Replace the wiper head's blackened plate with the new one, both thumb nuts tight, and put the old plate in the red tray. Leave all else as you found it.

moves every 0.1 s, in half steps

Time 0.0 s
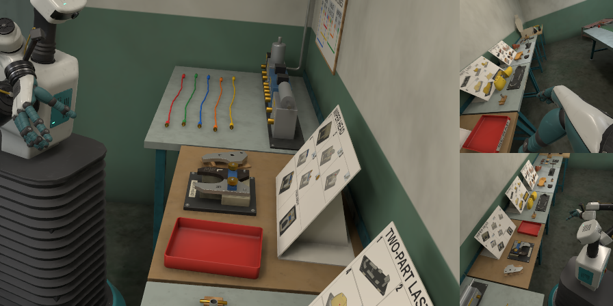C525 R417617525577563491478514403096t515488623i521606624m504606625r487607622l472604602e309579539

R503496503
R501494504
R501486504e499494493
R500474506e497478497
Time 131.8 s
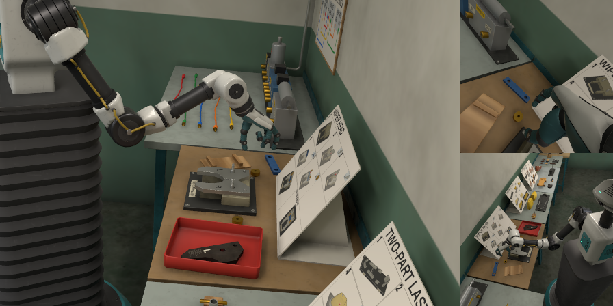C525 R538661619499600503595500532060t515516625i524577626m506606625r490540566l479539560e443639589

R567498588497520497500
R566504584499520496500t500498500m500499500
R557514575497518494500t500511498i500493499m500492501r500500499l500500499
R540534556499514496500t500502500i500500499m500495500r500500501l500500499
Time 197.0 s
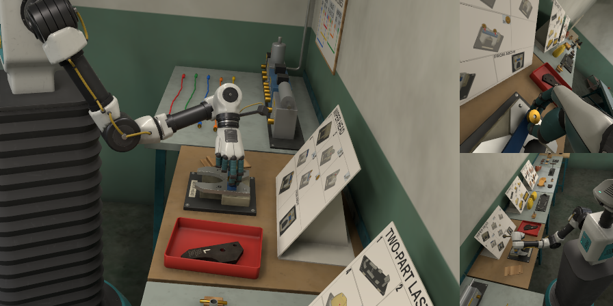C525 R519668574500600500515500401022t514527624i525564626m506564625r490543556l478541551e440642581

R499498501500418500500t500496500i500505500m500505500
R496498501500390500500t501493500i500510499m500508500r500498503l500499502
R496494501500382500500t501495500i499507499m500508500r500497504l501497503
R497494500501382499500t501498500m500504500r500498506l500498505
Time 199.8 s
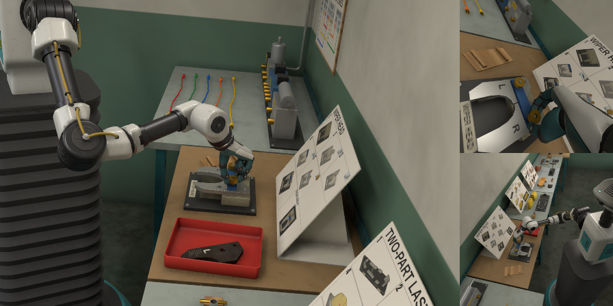C525 R519668574499600500585500552021t514529624i524565625m507566625r490541558l479540553e428629525

R500496503499608499500
R500496500497614500500
R500496500499616501500t503518495r499501499l500501499
R500496500497618500500
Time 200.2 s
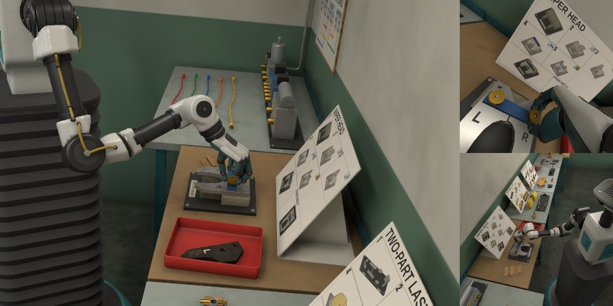C525 R519668575500600501598501478021t515529624i523565625m506565625r490541557l479541551e424645551

R500496500497618500500
R497496500497622500500
R497496500499620501500
R497496500497616503500t501515495i499494498m499493497r500501500
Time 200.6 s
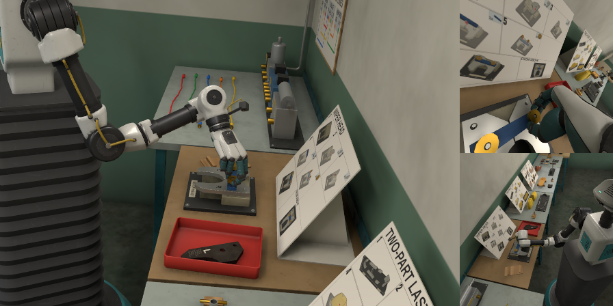C525 R519668575500600501550501413021t516529624i523565625m506565625r490542556l478542551e433646575

R497494500497586503500t500513496i500496499m499494498
R497494500497542500500t500515496i500495499
Rt501517495i499494498m500493497
Rt502519494i499493498m500491496
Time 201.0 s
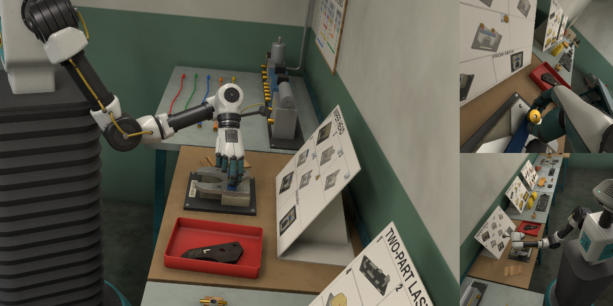C525 R520668575500600500513500401021t515528624i524564625m506565625r490543556l478542551e441642582

hold
Rt501513497i499496499m500494498
R497494500500496500500t500503500i500499500m500499500
R497496500500482500500t500498500i500502500m500502500
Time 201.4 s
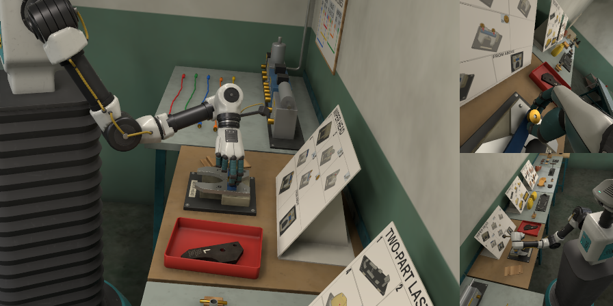C525 R519668575500600500514500401023t515527625i524565625m506565625r490543556l478542551e441642582

R497496500500442500500t500497500i500504500m500504500
R497496500500404500500t499494499i500507500m500507500r500500501l500500501
R497496500500384500500t499494499r500499502l500498504
R497496500501382499500t499496500r500498506l500499503
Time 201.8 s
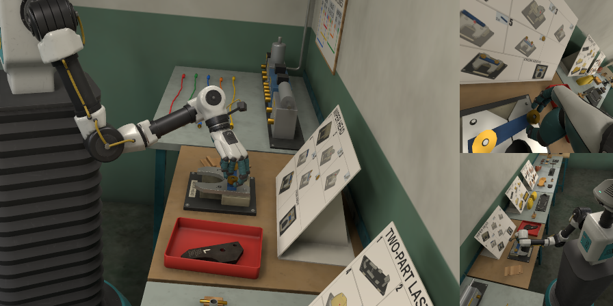C525 R519668574499600499563500423034t515522624i524571625m506571625r490542557l478541552e431646572

R499496501501380499500r500499504l501498505
R498496504501380499500l501500503
R498496504501380499500t500501500r500500502l500500503
R497496506503384500500r500500502l500500502
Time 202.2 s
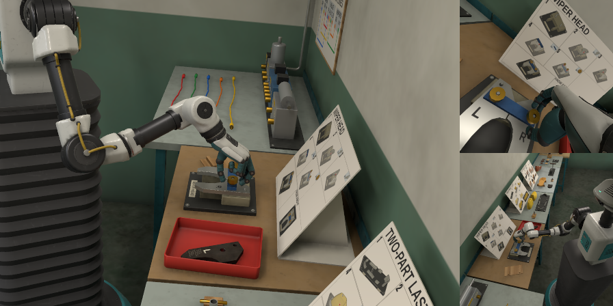C525 R519668574500600499600501504037t515520624i524572625m506573625r490541562l478540557e424643545

R497494506503390500500r500500502
R497494506503392500500r500500502l500500501
R498494504503400500500r500500502l501500501
R500496503503406500500
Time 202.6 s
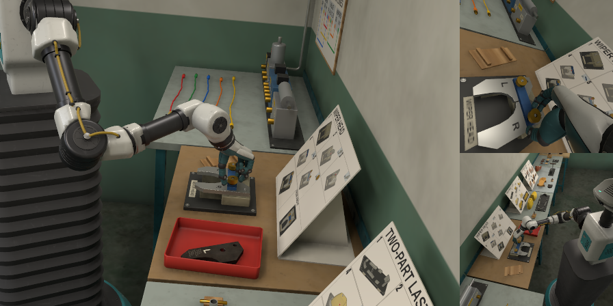C525 R519668574499600498572502570036t515521624i524572625m506573625r490541565l478540559e430627523

R501496504503408500500
R501496504503408500500r500499501l500499501
R500494503503406500500t500503500i499497500m500497500
R500494503503400500500t500512500i499489500m500489500
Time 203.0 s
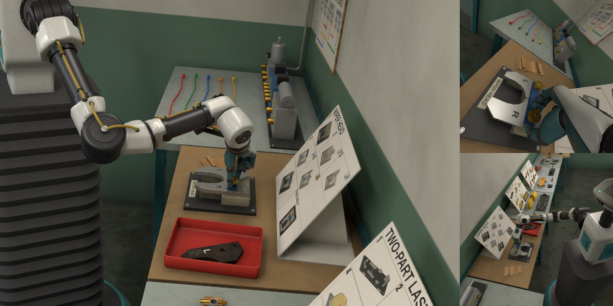C525 R519668574500600499514501599033t515522624i524571625m506571625r490540566l479539560e441623527

R498494504503394500500m500489500
R498494507501420501500t500503499i500500499m500499499
R497496503501460501500t501506498i499499499m500499498r500500498l501501498
R496496501500520500500t501515495i499497498m500497497r500500497
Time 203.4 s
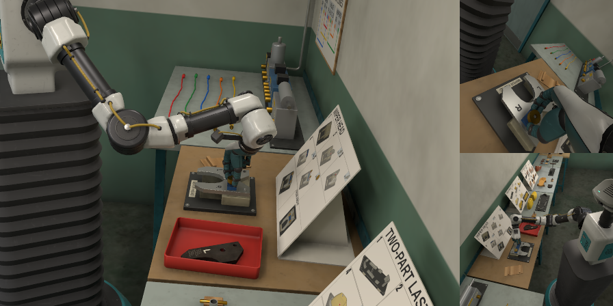C525 R519668574500600500470500595024t516527624i523566625m506566624r490540565l479539559e452624541

R497496500499572499500t501517495i499494499m500495498l501500497
R496496501497598500500i500493498m500493498r500500497l501500497
R497496503500600500500t501511497m500493498r500500497
R498496504501598499500t502513497i499492498m500492498l500500498
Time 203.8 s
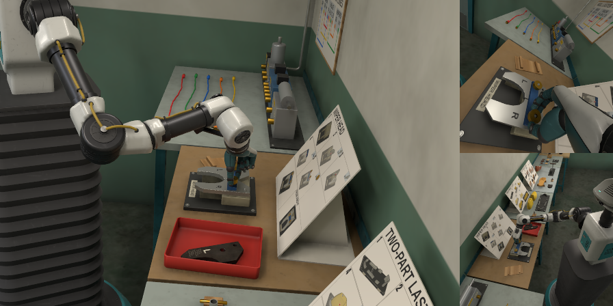C525 R519668574499600499534501594021t515529624i524565625m506567624r490540561l479539555e440623527

R498494504501594499500t502515495m499491497r500500497l500500498
R497496503500592497500t503517495i498492498l500500498
R498496504499594499500t503518495i499491498m499490497r500501497l500501498
R500496503499598499500l500501498
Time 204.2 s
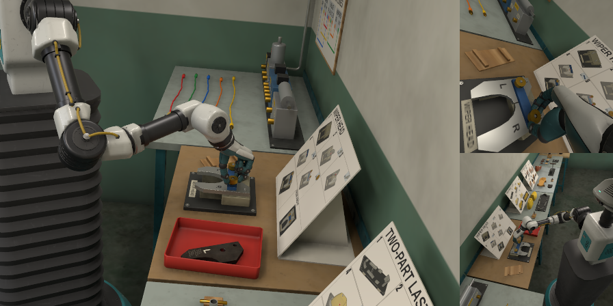C525 R519668575499600500584501554021t515529624i524565625m505566625r490540558l479540553e430627523

R500496503499604499500
R499496501499610499500
R500496500499614499500r500501499l500501499
R500496500497616500500
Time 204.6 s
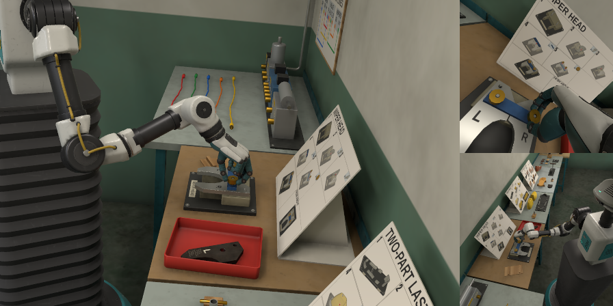C525 R519668575500600501598500480021t517529624i524565625m506565625r490541557l478541552e424643546

R499496501497618500500
R499496501499618501500m500492497r499501499
R499496501499620501500
R499496501497618503500
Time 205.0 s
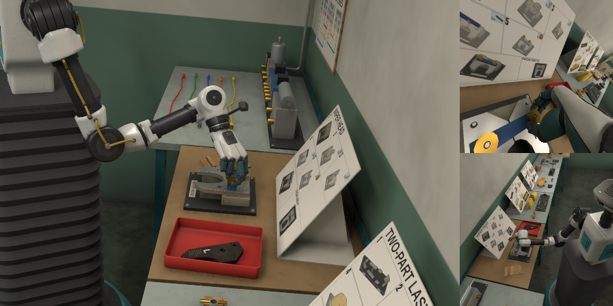C525 R519668575500600501551501414021t517529624i524565625m506565625r490542556l478541551e431646573

R497496500496608501500t500513496i499494498m500494498
R497496500497566500500t500504499i500498499m500498499
R497496500500512500500t500499500i500502500m500501500
R497496500501450501500t501497500i500504500m500504500
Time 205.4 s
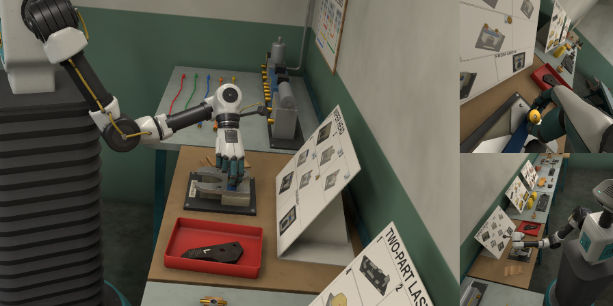C525 R520668575500600500521500402024t516527624i524566625m506566625r490542556l478541551e440642581

R497496500500408500500t501495500i500506500m500506500r500500501
R496496501500388500500t499493499i500506500m500507500r500500502l500499504
R496496501501382499500t498494500m500504501r500498506l500499503
R499496501501380499500t498498500m500502500r500499504l501498506
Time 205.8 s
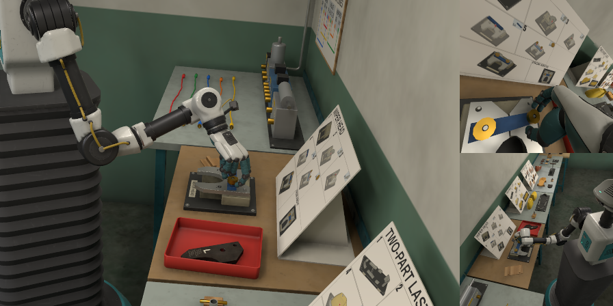C525 R519668574499600500583501444037t516520624i524572625m506573625r490541560l478540554e428647568

R499496501501382499500l501499504
R500496503501382499500r500500502l500500503
R498496504501382499500l500500502
R497496506503388500500r500500502
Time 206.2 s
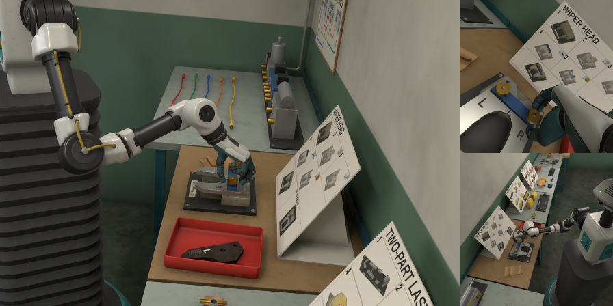C525 R519668574499600499597501522037t515521624i524572625m506573625r490541563l478539558e425639538

R497496506503392500500r500500502
R498494504503400500500r500500502l501500501
R500494503503404500500r500500502
R500494503503408500500
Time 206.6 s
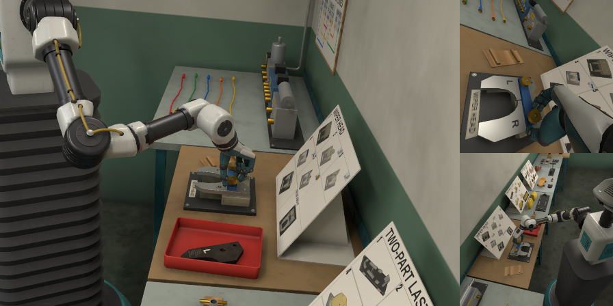C525 R519668574499600498561502579037t515521624i524572625m506573625r490541565l479539559e432624522

R500496503503408500500
R500496503503406500500t500502500i500499500m500499500
R501496504503402500500t500512500i500489500m500489500r500499501
R500494506503394500500
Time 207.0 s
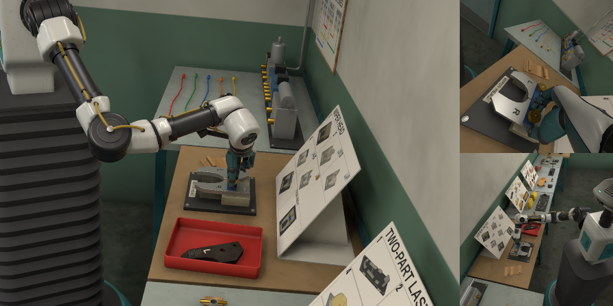C525 R519669574500600499498501600026t515527624i524567625m506568625r490540566l479539559e444624530

R498494507501414501500t500502500i499498500m500498500
R497494503500454503500t500502499m500501499r500500499l500500499
R496496501499512501500t500511496i499499499m500499498r500500497l500500497
R497496500499568499500t501518494i499494498m500494497
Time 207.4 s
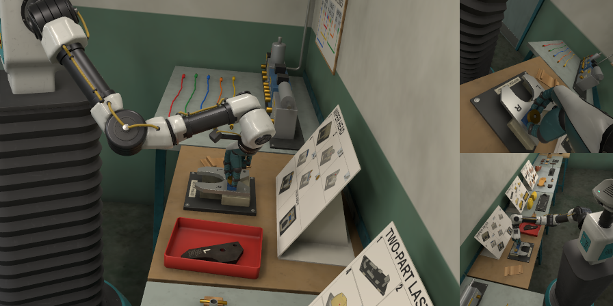C525 R520668574500600499474500596024t516527624i523567625m506567625r490540565l478539558e451624540

R497496500499598499500r500500497l501501497
R496494501501602499500t502517495i499491498m500491498r500500497l501501498
R497496503501598499500m500491497l501501498
R498494504501594499500r500500497l500500498
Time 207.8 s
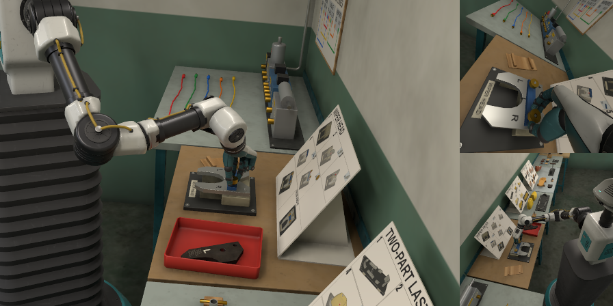C525 R519669574499600499547501588021t515530624i524566625m506567625r490540561l479540555e438622524

R498494504501594499500l500500498
R498496504500596500500r500501497l500500498
R498496504499598499500
R500496503499604499500t503517495r500501498l500501498
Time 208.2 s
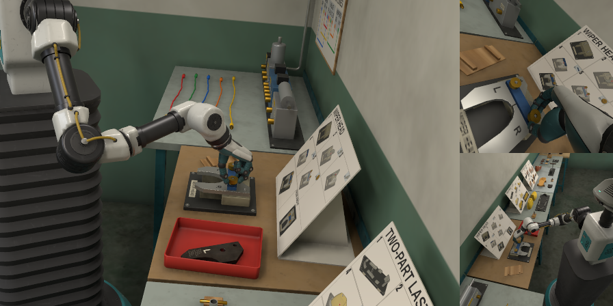C525 R519669574499600500592501540021t515530624i524565625m506567624r490541558l478540553e428630526

R500494503499608499500
R500494503499612499500
R501496501497616500500r500501499
R500496500497618500500
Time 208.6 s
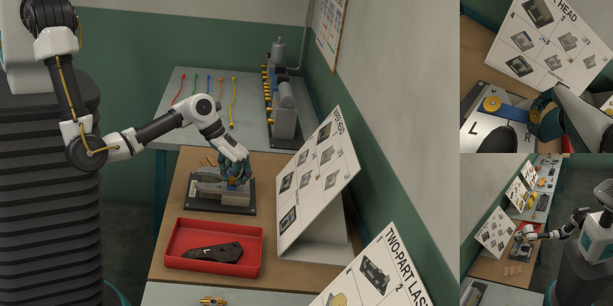C525 R519669575500600501593501463021t516529624i524565625m506566624r490541557l478541551e424646553

R499496501496620501500
R499496501496620501500r499501499
R499496501499620501500
R499494501497610500500
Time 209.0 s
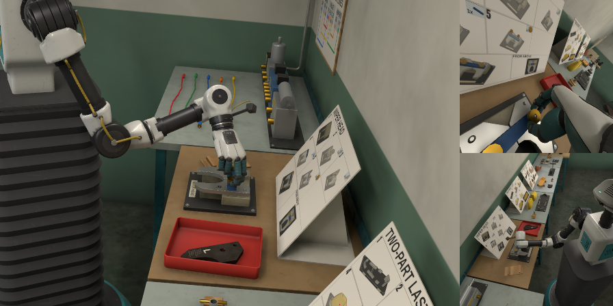C525 R519669575500600501534501406021t517529624i524565625m506566624r490542556l478541551e434645577

R497494500497572500500
hold
R496494498500504500500
hold
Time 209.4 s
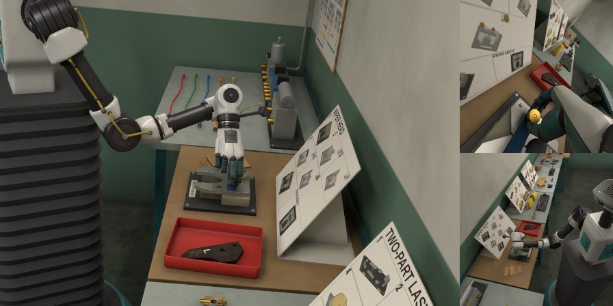C525 R519669575500600500513500401021t517529624i524565625m506566624r489542556l478541551e440642582

hold
Rt501509498i499496499m500496499
R497494500500488500500t499500500i500501500m500501500
R497496500500450500500t500498500i500502500m500502500
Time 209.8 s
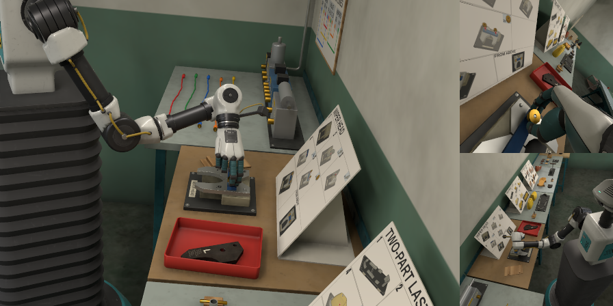C525 R519668575500600500519500402024t517527624i524566625m506566624r489542556l478541551e440642582

R497496500500410500500t500496500i500504500m500504500
R497496500500388500500t499494500i500506500m500506500r500499502l500500502
R497496500500380500500t498494499r501497503l500499504
R499496501501378499500t498496500m500503501r500499506l500499503
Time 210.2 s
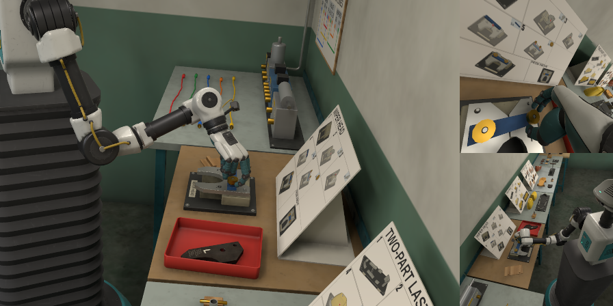C525 R519668574499600499582500442036t516521624i524572625m506572624r490540559l478541554e428647568

R497496503501380499500t499499500r500499504l501498505
R498496504501380499500i500501500r500500503l501500503
R498496504503382500500r500500502
R497496506503386500500r500500502l500500502
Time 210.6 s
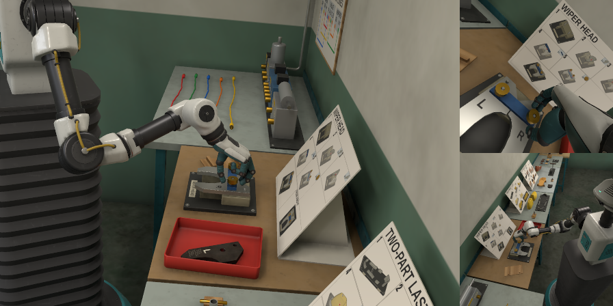C525 R519668574499600499599501511037t515521624i524573625m506573625r490540563l478540557e425640539

R497496506503392500500r500500502l500499502
R497496506503400500500r500500502
R498496504503404500500r500500502
R498496504503408500500
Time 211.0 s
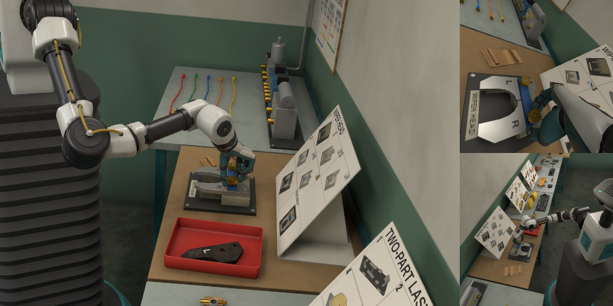C525 R519669574499600499562502578037t515521624i524573625m506573625r490540565l478539559e432625522

R500496503503408500500
R500494503503406500500t500501500i500499500m500499500
R500494506503400500500t500512500i500489500m500488500
R500496506503394500500
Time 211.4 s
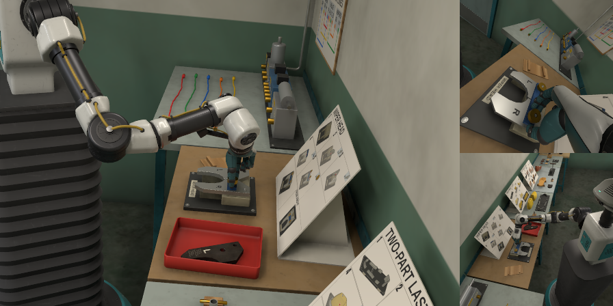C525 R519669574500600499500501600026t515526624i524568626m506568626r490540566l478539559e443623530

R498494507503410500500t500502500i499500500m500499500
R496494504501448501500t500503498i499501499m500499498r500501499l501500499
R496496501499506501500t500513495i499498498m500497496r500500497l501500497
R497498500497564500500t501518495i499493498m500494497r500500497
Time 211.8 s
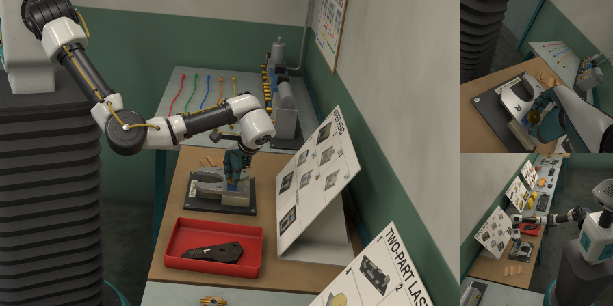C525 R520669574499600499479500598023t516528624i523566624m506566624r490540564l479539557e451624540

R497496500499596499500r500500497
R496494501501602499500t501514496i499493499m499492498r500500497l501501498
R497496503501598499500t501515495i499492498m499490497l501501498
R498496504501592499500r500500497l500501498
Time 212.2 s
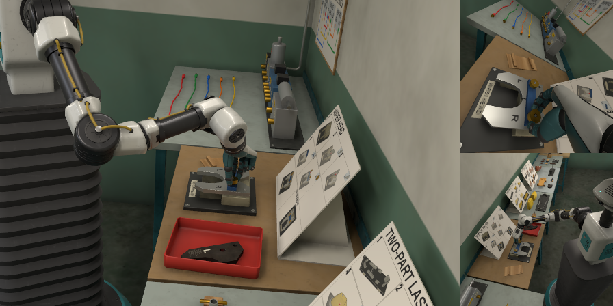C525 R519669574499600500547501588021t515530624i523566625m506566625r490540561l479540555e438622524

R498496504500590500500t502516495i499491497m500489496l500500498
R498496504499592499500t502517495i499491498m500490497r500501497l500500498
R500496503499598499500
R499496501499602499500i499492498r500501498l500501498
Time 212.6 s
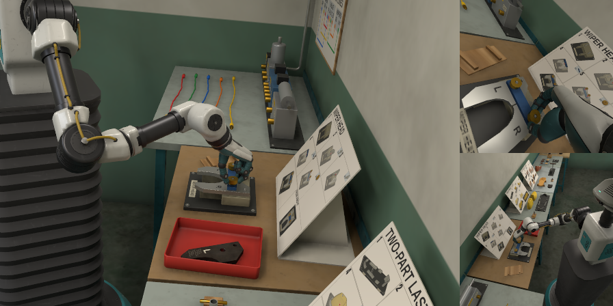C525 R519669575499600500587501549021t515529624i523565625m506566625r490541558l479540553e428630526

R499496501499608499500
R499496501497612500500
R499496501497616500500r499501499l500501499
R499496501497618500500
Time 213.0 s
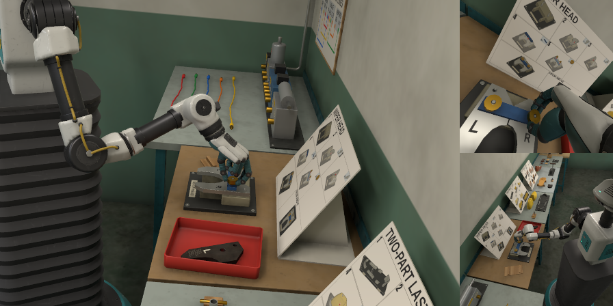C525 R519669575500600501594500465021t516529624i524565625m507565625r490541556l478542551e424645552

R499496501497620503500
R499496501497622503500r500502499
R499496501499620501500t501516495i499494498m499492497
R497496500497614500500t500510497i499496499m499495498r500501500
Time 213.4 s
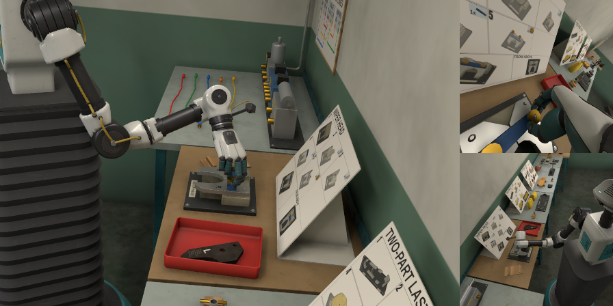C525 R519669575500600501536501407021t516529624i523565625m506565625r490543556l478542551e434645576

R497496500497574500500t500504499i500499499m500498499r500499500
R497496500499524501500t500499500i500501500m501501500
R496496501501462501500t501498500i500503500m501503500r500499500
R497496500500414500500t501496500i500505500m500505500
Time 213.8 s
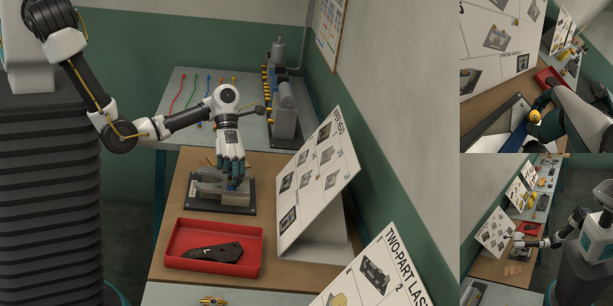C525 R519669575499600500532500405026t517526624i523567625m507567625r490542556l478542551e438643580

R494496500500388500500t499494500i500506500m500507500r500500503l500499501
R497496500500382500500t498494500i500504501r500499504l501498505
R499496501501382499500t498497500i500503501m500502500r500498508l500498504
R500496503501380499500r500499506l501498506
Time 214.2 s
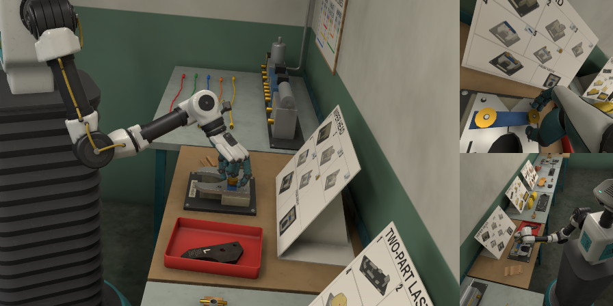C525 R519669574499600499591501458037t515520624i523572625m507573625r490540562l478540555e426647563

R498496504501382499500
R498496504501380499500r500500502l501500504
R497496506503386500500r500500502l500500502
R497494506503392500500
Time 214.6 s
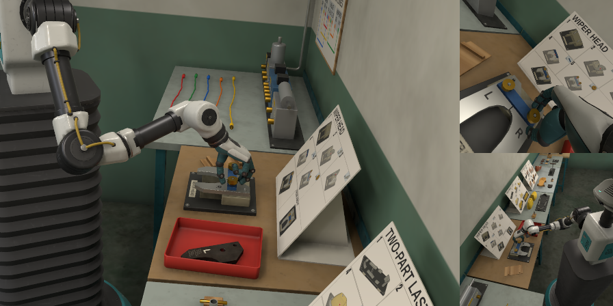C525 R519669574499600499593501537037t515520624i523573625m507573625r490540565l479539559e425636533

R498494504503398500500
R498496504503404500500
R500496503503408500500
R500496503503408500500
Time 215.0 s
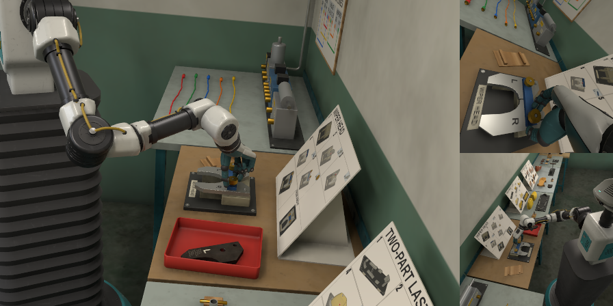C525 R519669574500600498557502582037t515520624i523573625m507573625r490540566l478539559e434623522

R500494503503408500500
R501494504503402500500t500512500i500488500m500489500
R501496504501394501500
R500494506501408501500t500508500i500495499m500493500
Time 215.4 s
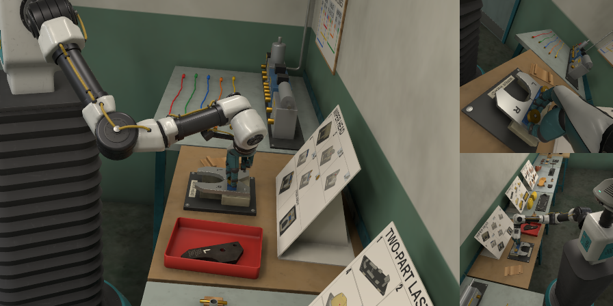C525 R520669574500600500483501598023t515528625i524565626m507566626r490540566l478539559e447624535

R496494504501446501500t500500499i499500499m500501499
R496496501500502500500t500509497i499498498m499500498r500500497l501501498
R497496500499558501500t500517494i499494498m499496497
R496496498499594501500t501514496r500500497l501500497
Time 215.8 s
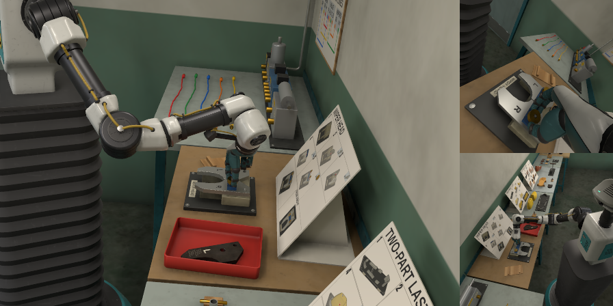C525 R519669574499600499495501600022t515529623i524566625m506567624r490540563l479540558e448624536

R496496501500602500500t501511497i499493498m500494498r500500497l500500498
R497496503500598497500t502512497i499491498m500492498l500500498
R498496504500592497500t503514497m500491498r500500497l500500498
R498496504500592497500t503516495i499490497m500490497r500500497l501501498
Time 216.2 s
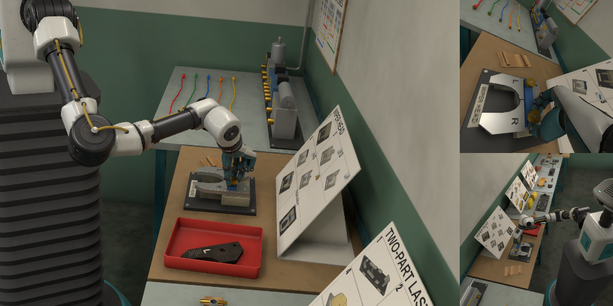C525 R519669574499600499558501581021t515529624i524565625m506566625r490540560l479540555e435623523

R499496501501592499500m500491497l500501498
R499496501500598500500r500501497l500501498
R499496501499602499500i498491498l500500498
R499496501499608499500
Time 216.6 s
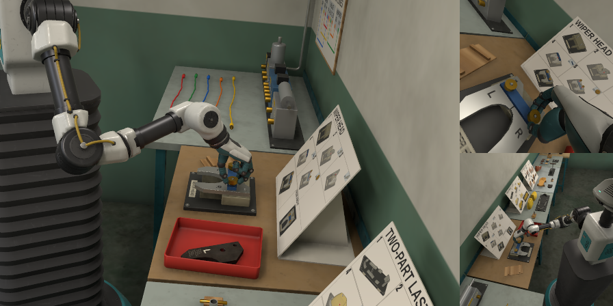C525 R519669574500600501597500525021t516529624i524565625m506566625r490541557l479541552e426634530

R499496501497612500500r500501499l500501498
R499496501497614500500
R499496501497618500500
R499496501499620501500r499501499
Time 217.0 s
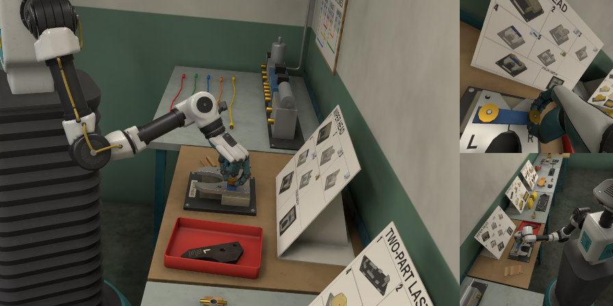C525 R519669575500600501585500448021t516529624i524565625m506565625r490542556l478542551e425647559

R499496501497620503500
R499496501497620503500
R497496503497616503500
R496494501497580500500
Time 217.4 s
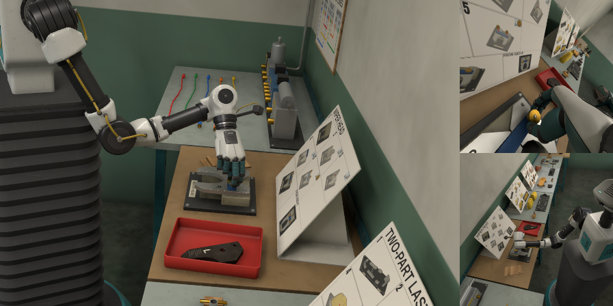C525 R519669575500600500521500402021t516528624i524564625m506565625r490542556l478542551e437643579

R496494501497536500500
hold
hold
R497496500500498500500t502515496i499492498m500494498
